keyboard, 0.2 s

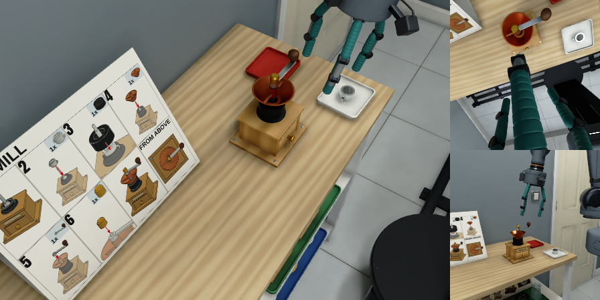R 187 580 626, -18 98 -1, 23 5 97, 95. Camera 864, -1 80 61, 100 1 0

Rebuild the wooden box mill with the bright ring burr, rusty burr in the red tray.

> a19 f11 w13 i6 q18 j10 x40
